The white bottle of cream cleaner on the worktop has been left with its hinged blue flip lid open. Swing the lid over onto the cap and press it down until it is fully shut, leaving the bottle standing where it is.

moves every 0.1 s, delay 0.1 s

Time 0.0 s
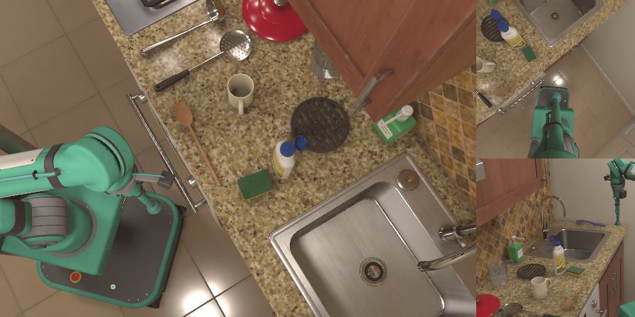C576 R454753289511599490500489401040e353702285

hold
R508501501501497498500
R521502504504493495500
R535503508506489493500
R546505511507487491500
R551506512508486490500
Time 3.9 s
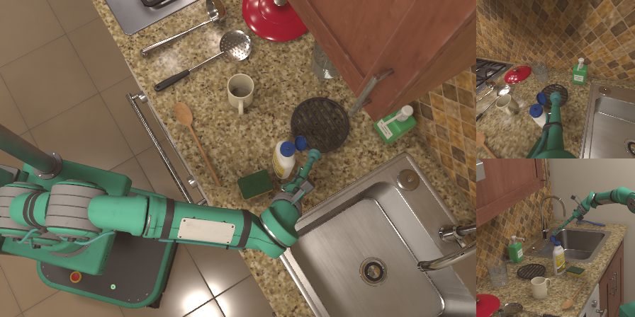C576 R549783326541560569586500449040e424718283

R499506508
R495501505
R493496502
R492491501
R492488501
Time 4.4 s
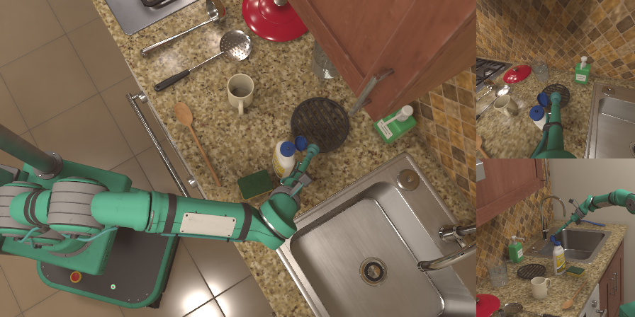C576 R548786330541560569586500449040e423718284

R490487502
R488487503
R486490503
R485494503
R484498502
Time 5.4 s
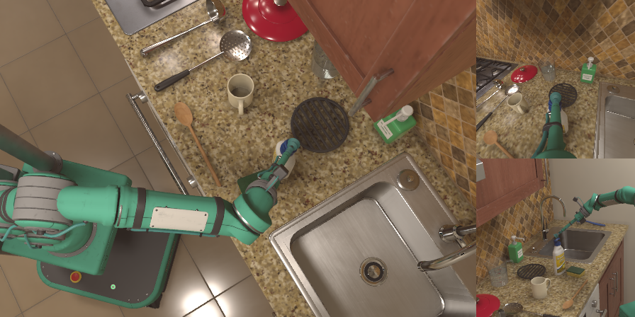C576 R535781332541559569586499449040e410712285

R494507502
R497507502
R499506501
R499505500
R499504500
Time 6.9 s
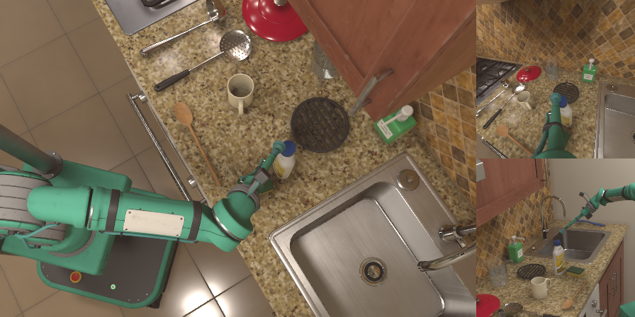C576 R524771327542559569586499449040e400708285

R476477482
R482484486
R488490490
R494495495
R498498498
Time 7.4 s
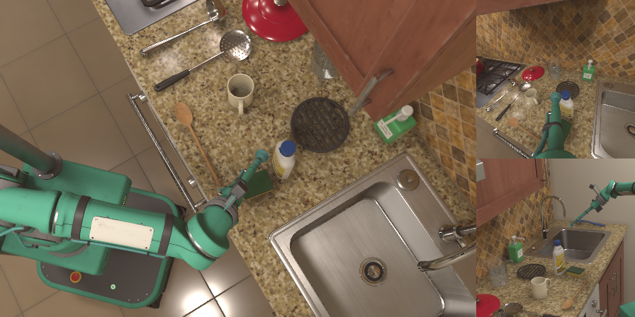C576 R514761319542559569586499449040e389705285

hold
hold
hold
hold
hold
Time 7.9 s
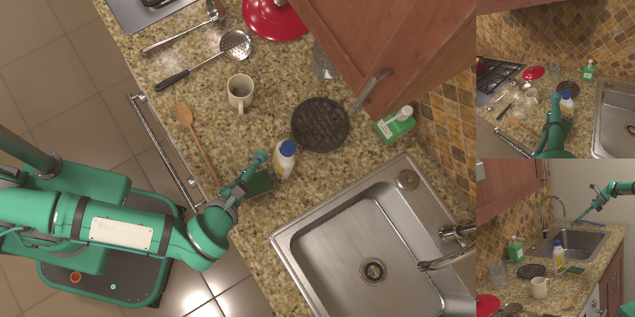C576 R514761319541560569586500449040e389705285

hold
hold
hold
hold
hold
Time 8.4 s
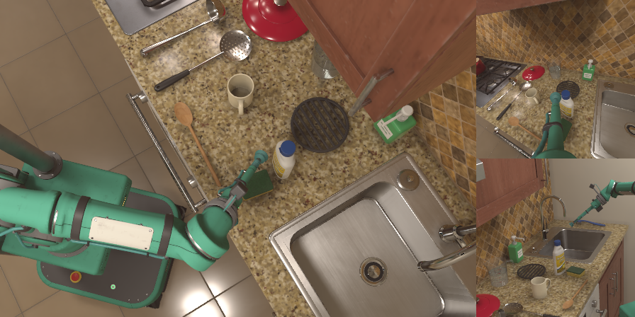C576 R514761319541560569586500449040e389705285

done
